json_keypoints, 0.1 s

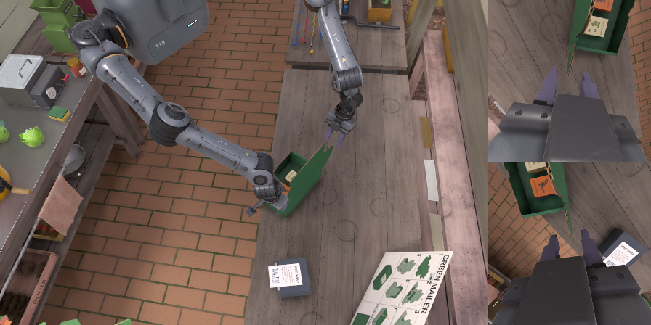R 602 -79 237, -3 26 -97, 100 9 -1, 40. L 573 263 237, 0 -26 -96, -100 -8 2, 40. Base. Camera 995 -475 1408, -43 31 -85, 69 72 -9
{"right": {"points": [605.7, -110.1, 353.3, 571.9, -81.7, 237.8, 631.5, -76.4, 237.2]}, "left": {"points": [573.1, 294.7, 353.0, 543.4, 260.7, 237.9, 603.4, 265.4, 236.7]}, "base": [0.0, 0.0, 0.000]}

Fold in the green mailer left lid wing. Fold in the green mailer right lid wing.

{"right": {"points": [606.4, -109.3, 350.4, 572.6, -80.9, 234.9, 632.2, -75.6, 234.2]}, "left": {"points": [573.1, 292.8, 350.4, 543.8, 259.1, 235.0, 603.7, 264.2, 234.0]}}
